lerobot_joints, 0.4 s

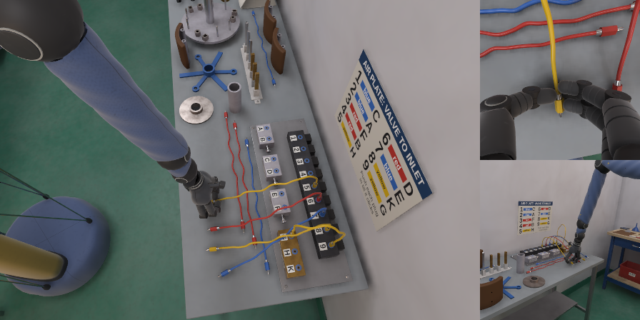R joints -1 104 -85 95 -4 -7 -92, 107 -978 10, 1 -26 -96, -100 -4 0, 5, tips 0 -16 158, 15 6 160, -15 16 159. Torso joints 899. Base. Camera -252 -1130 1041, 46 7 -88, 13 -99 -1
{"j1.pos": -1.1, "j2.pos": 103.7, "j3.pos": -85.0, "j4.pos": 95.2, "j5.pos": -3.6, "j6.pos": -7.1, "j7.pos": -91.6, "grip.pos": 3, "thumb_x.pos": 0.0, "thumb_y.pos": -16.2, "thumb_z.pos": 158.2, "index_x.pos": 15.2, "index_y.pos": 6.0, "index_z.pos": 159.5, "middle_x.pos": -15.2, "middle_y.pos": 15.8, "middle_z.pos": 159.4, "t1.pos": 899.3, "forward.pos": 0.0, "left.pos": 0.0, "turn_left.pos": 0.0}

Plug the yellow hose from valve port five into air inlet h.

{"j1.pos": -1.2, "j2.pos": 106.7, "j3.pos": -85.0, "j4.pos": 97.6, "j5.pos": -3.5, "j6.pos": -6.5, "j7.pos": -91.4, "grip.pos": 0, "thumb_x.pos": 0.0, "thumb_y.pos": -9.2, "thumb_z.pos": 155.2, "index_x.pos": 15.2, "index_y.pos": 1.8, "index_z.pos": 157.2, "middle_x.pos": -15.2, "middle_y.pos": 11.6, "middle_z.pos": 157.6, "t1.pos": 899.3, "forward.pos": 0.0, "left.pos": 0.0, "turn_left.pos": 0.0}
